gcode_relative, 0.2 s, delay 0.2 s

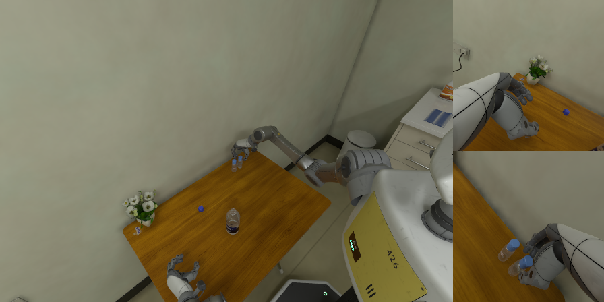R 426 -727 77, 1 0 -100, 91 -42 0, 39, tips 14 22 134, 26 77 135, 7 78 135, -11 45 67. L 620 -103 123, -19 -83 -52, -98 22 0, 46, tips 14 -20 134, 25 -81 135, 7 -82 135, -11 -44 71. Camera 456 247 1017, 4 -74 -67, -100 -5 0

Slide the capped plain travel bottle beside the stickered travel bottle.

T1 G91 G1 X-0.7 Y0.4 Z18.5 A0.0 B0.0 C0.0 S37.7
T1 M100 (index) -1.0 -0.1 0.0
T1 M100 (ring) 0.0 -0.7 1.0
T2 G91 G1 X0.0 Y0.0 Z0.0 A0.0 B0.0 C0.0 S46.2
